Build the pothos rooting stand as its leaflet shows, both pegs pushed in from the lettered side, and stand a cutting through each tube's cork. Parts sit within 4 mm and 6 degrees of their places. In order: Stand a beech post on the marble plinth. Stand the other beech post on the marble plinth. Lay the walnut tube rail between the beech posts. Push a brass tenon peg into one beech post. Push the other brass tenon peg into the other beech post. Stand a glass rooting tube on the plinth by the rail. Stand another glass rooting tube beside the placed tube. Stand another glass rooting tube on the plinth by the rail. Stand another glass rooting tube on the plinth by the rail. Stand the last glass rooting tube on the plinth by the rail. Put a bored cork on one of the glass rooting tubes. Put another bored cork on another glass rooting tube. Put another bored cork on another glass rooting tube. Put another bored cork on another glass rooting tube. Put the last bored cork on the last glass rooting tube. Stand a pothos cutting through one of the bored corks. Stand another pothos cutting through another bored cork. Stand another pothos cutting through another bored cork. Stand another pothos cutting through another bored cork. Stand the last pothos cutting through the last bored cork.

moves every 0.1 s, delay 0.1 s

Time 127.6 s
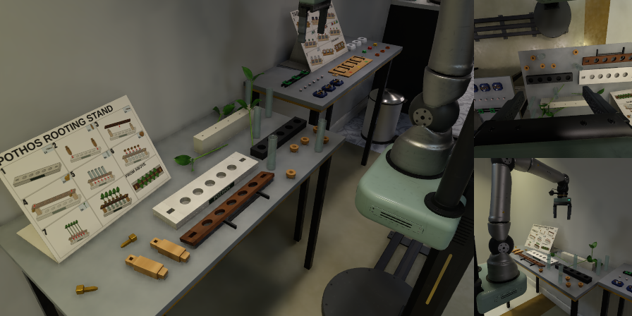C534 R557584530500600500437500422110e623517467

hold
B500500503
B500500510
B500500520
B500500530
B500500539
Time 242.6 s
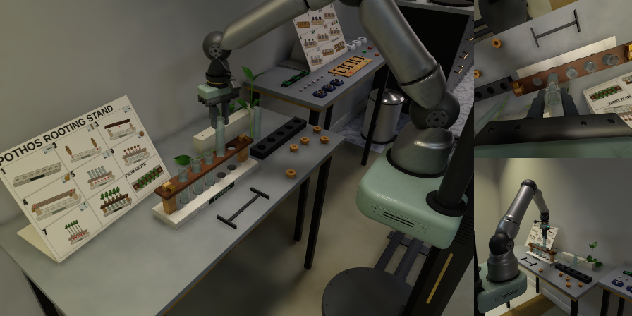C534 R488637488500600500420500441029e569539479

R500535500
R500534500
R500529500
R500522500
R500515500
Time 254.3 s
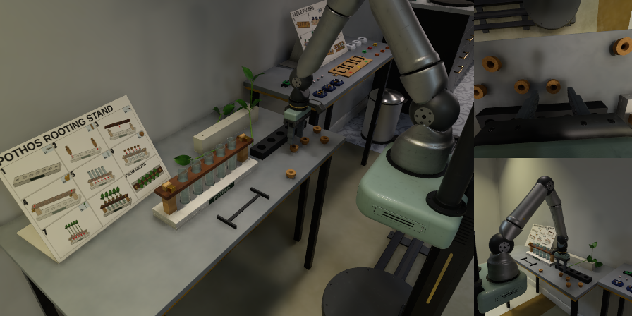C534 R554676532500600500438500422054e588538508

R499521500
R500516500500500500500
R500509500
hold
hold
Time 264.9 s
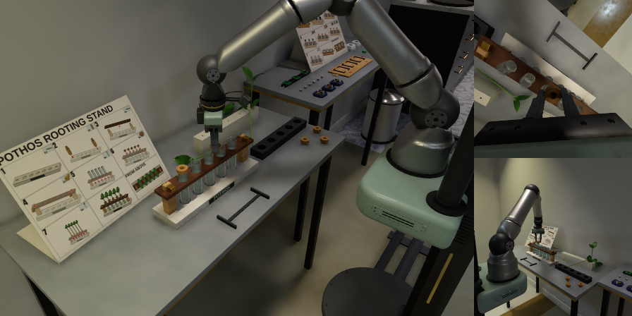C534 R482646472501600500504500400030e563544482

R470507488500495501500
R482510493500498501500
R493506497500499501500
R498502500
hold
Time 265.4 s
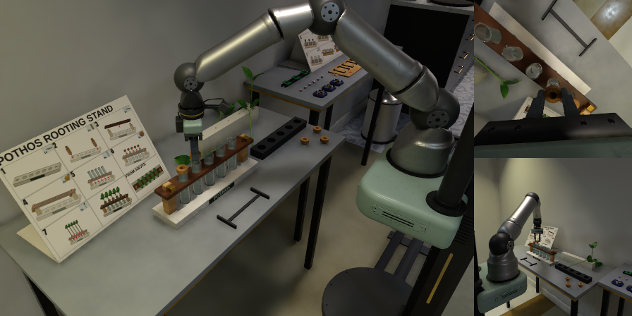C534 R470649467500600500511500401030e553555479

hold
R501503500
R501506500
R500508500
R500509500
R500509500
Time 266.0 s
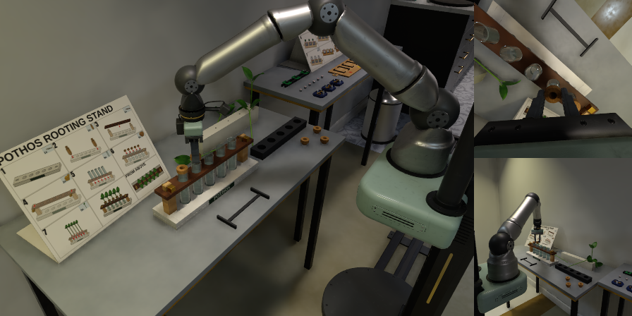C534 R471651467500600500511500401030e552556479

R500507500
R500504500
hold
hold
R500501499500500500513
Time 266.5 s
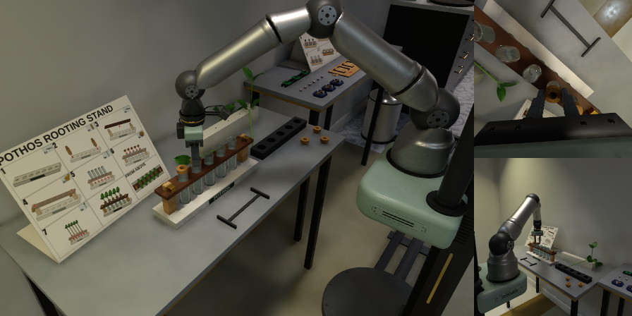C534 R471654467500600500511500401030e552557479

hold
R500501500
hold
R500494500
R500484500
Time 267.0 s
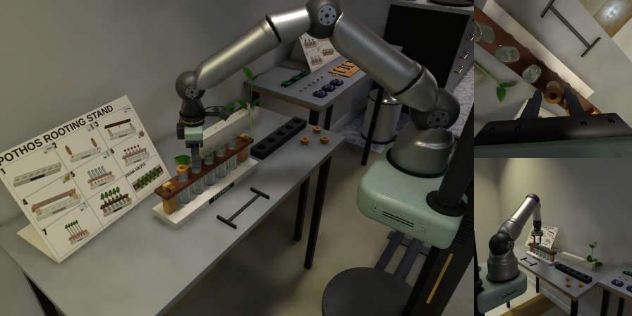C534 R471654467500600500511500401043e552557479

R506479504500501500500
R516483512500503500500
R528489520500506500511
R537495527500509499500
R542500530500511499500
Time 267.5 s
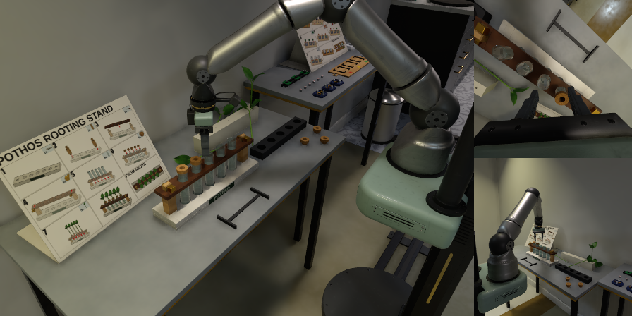C534 R480646474499600500504500400054e559548481

R543504530500512500500
R544506530500512500500
R543508531500511499500
R543509531500511499500
R543509530500511500500
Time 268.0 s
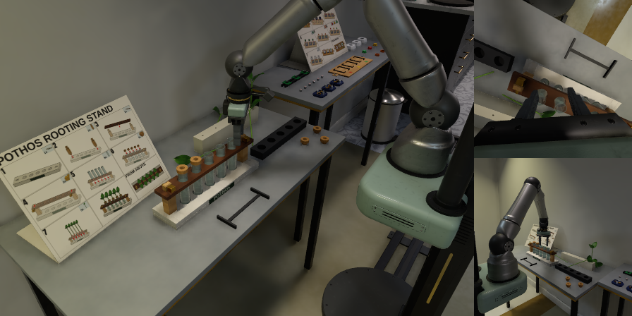C534 R504649491500600500482500402054e575536486

R543510530500511500500
R542511530500511499500
R542511530500511499500
R542511530500510500500
R543512530500510500500
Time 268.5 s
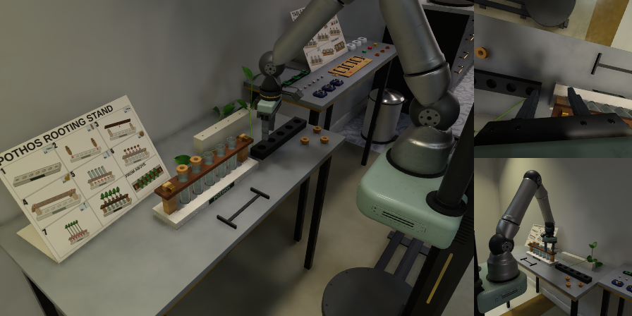C534 R528655507500600500461500408054e586530490

R542513530500511499500
R542513530500511499500
R542513529500511500500
R542514530500510500500
R541514530500508500500
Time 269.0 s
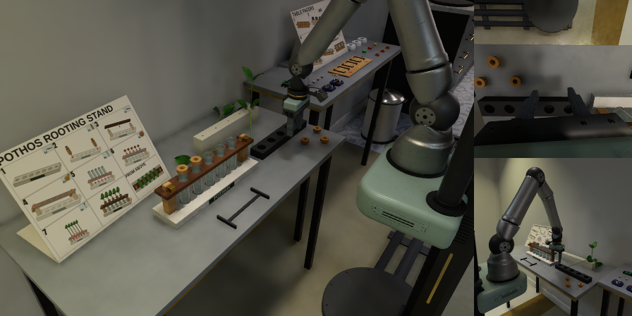C534 R552662524500600500443500418054e594529496

R541515529501505500500e515504521
R542515529
R541516529
R540516528
R533515523
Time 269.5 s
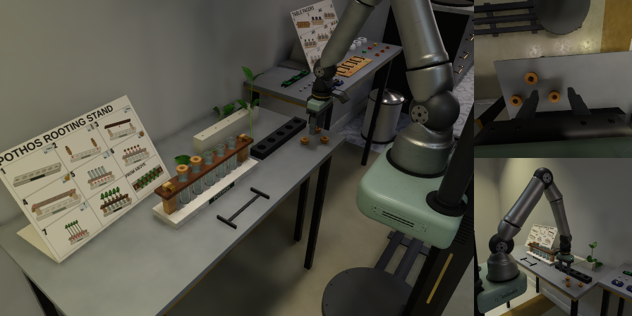C534 R576671540500600500438500422054e603531508

R523513516
R513509509
R505504504
hold
hold
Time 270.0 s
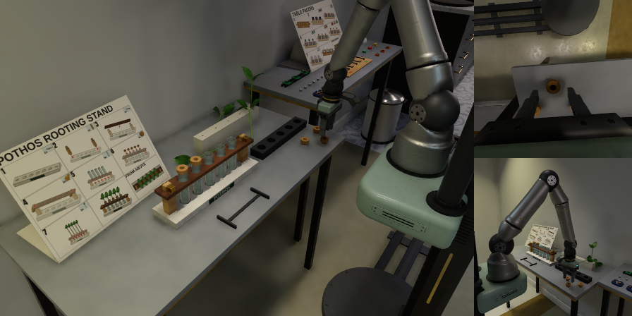C534 R585676546500600500438500422054e607535516

hold
hold
R500511500
R500521501499500500500
R499521501
R500516500
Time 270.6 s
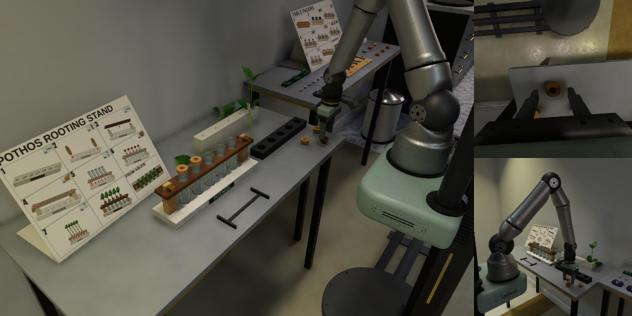C534 R585681546500600500438500422054e605538520

R500509499
hold
hold
R500500500500500500460
R500500500500500500460
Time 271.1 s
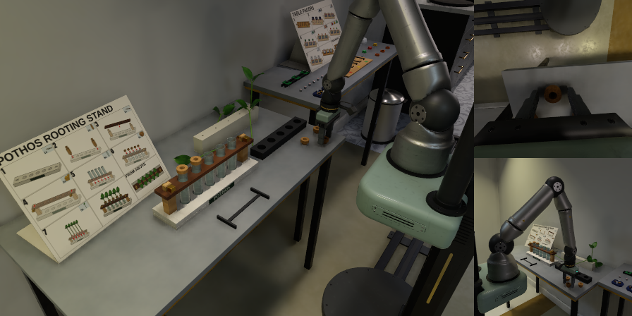C534 R585685546500600500438500422054e603541523

R500500500500500500460
R500500500500500500490
R500499500500500500490
R500491500500500500490
R498483498
R488476491
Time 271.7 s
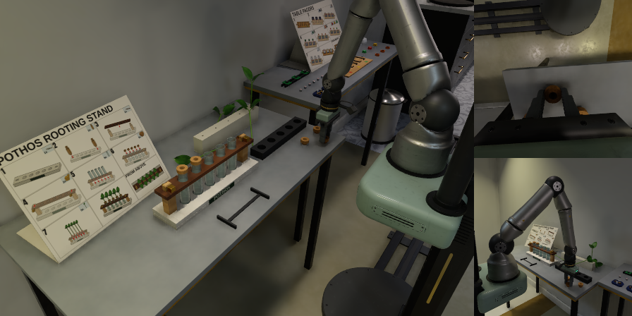C534 R585684546500600500438500422031e604540521

R477472485
R468472480
R463474476
R460476474
R459478473
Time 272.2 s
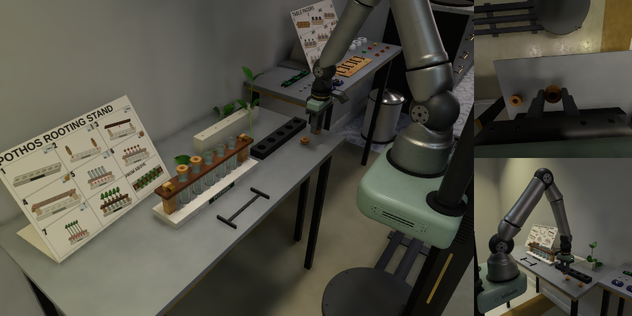C534 R571669538500600500438500422031e602531507

R459480473
R459482473
R458483473
R457484472
R457485471
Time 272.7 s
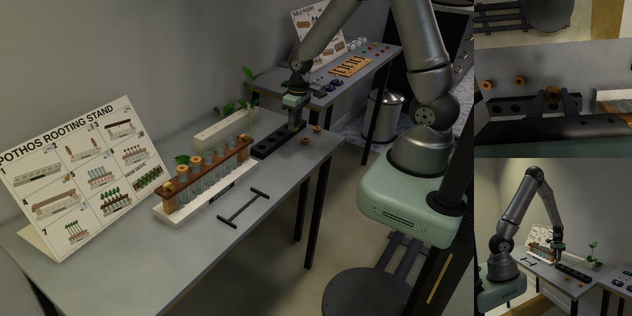C534 R548658522500600500438500422031e595528495

R457487472
R457488472
R457488472
R457489471
R456491471
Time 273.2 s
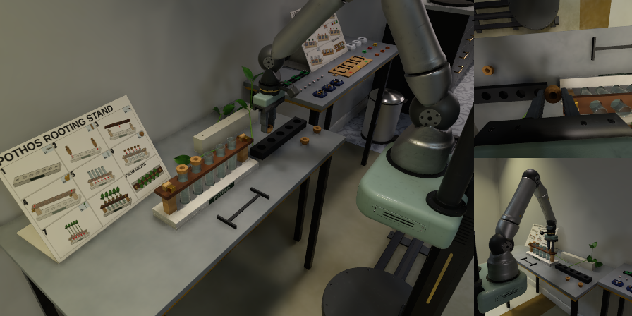C534 R523650507500600500438500422031e586529488

R456493471
R456494471
R456495471
R456497471
R457501472
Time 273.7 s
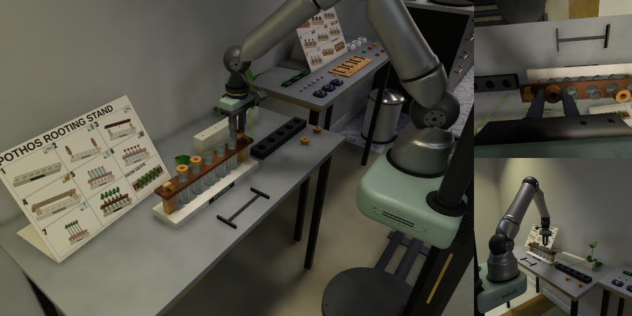C534 R499646490501600500438500422031e573536483

R460504474
R469507480
R480509487
R491506495
R498502499
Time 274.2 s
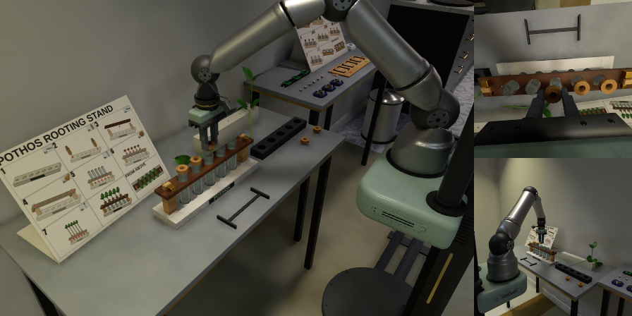C534 R480649478500600500438500422031e559547478

hold
hold
R500503500
R501507499e498503503
R501509499e498503503
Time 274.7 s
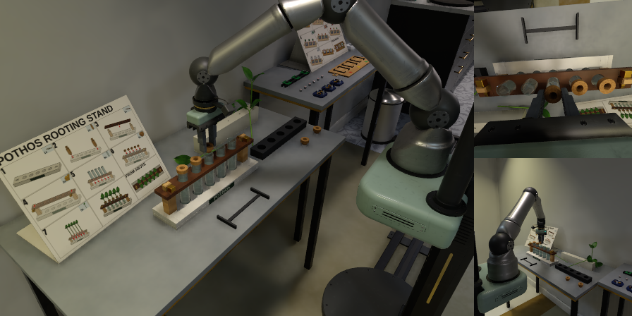C534 R479650478500600500438500422031e559548478

R500508500e497503501
R500508500e497503500
R500508500e497503501
Re498502501
hold
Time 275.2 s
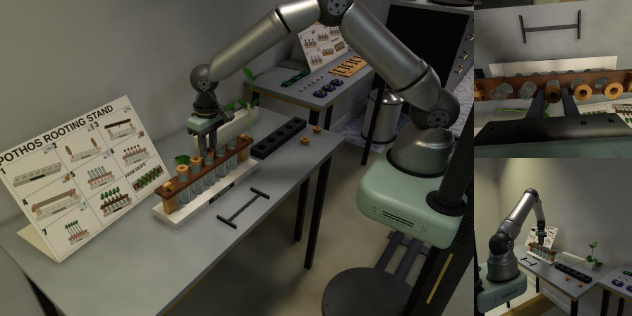C534 R479654478500600500438500422031e557550479

hold
R500501500500500500512
hold
hold
hold
R500494500
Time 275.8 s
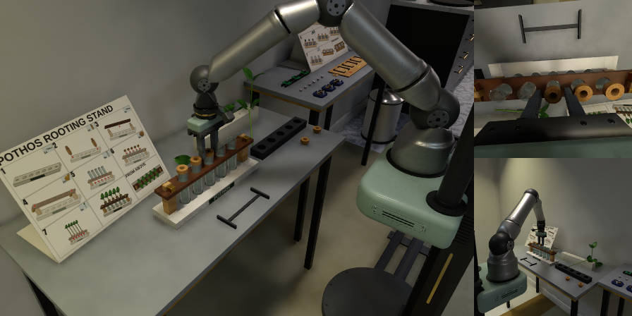C534 R479655478500600500438500422043e557550479

R500484500
R506479504
R516482511
R527489520500500500511
R535496527
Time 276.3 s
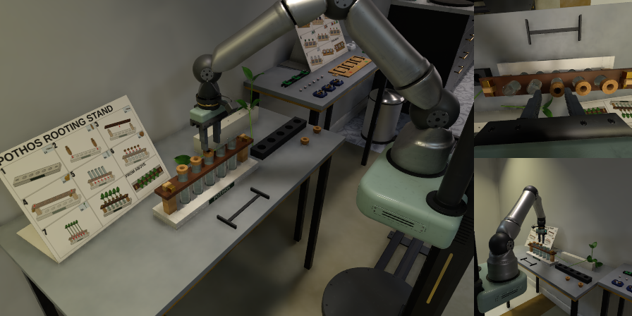C534 R483647480500600500438500422043e562545479

R539501530
R541505531
R541509531
R540511531
R539511531
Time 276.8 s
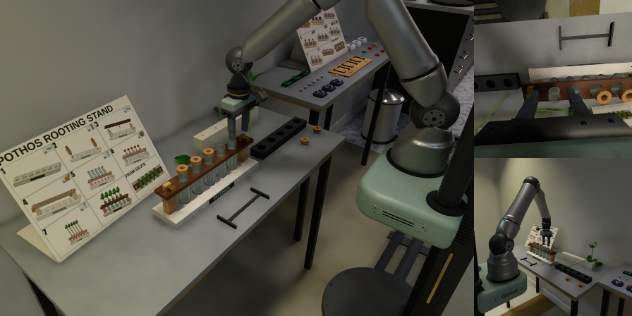C534 R504648496500600500438500422054e576535485

R539512531
R539514531
R539515530
R539515530
R539516531
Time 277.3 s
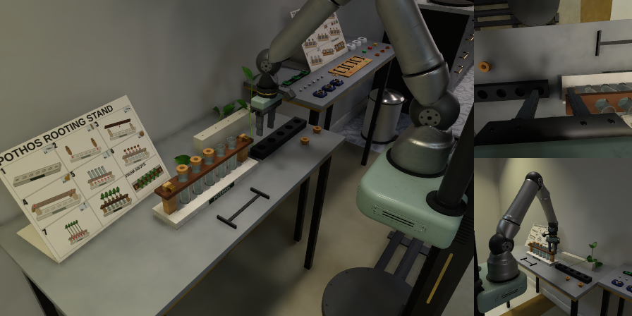C534 R526656513500600500438500422054e585531492

R538516531
R538517530
R537518530
R537519530
R537519530
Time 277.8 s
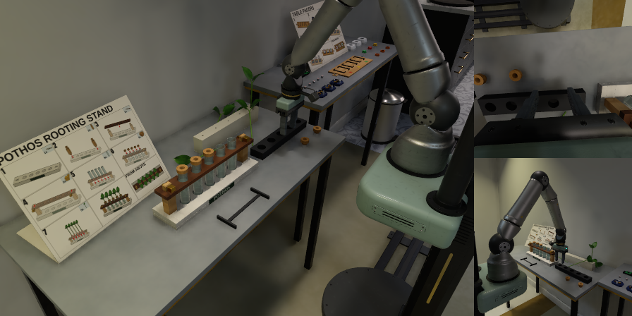C534 R548665530500600500438500422054e591532502

R535519529
R528518524
R519516516
R510510509
R505504503
